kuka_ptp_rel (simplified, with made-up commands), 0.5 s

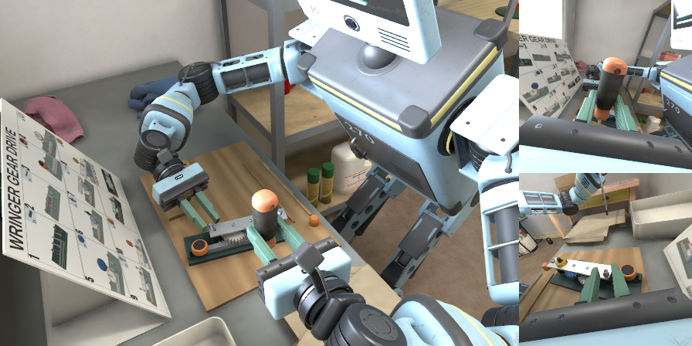R joints 111 39 -81 88 142 -52 107, 554 -34 872, -12 92 -36, 99 14 1, 22. L joints 94 45 -33 86 141 -77 -59, 553 184 1035, -10 -99 -6, -100 10 -1, 31. Torso joints 282. Base. Camera 766 516 1466, -41 -66 -64, -83 56 -4

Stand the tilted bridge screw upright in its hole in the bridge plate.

R: GRIP(7.8)
L: GRIP(21.5)
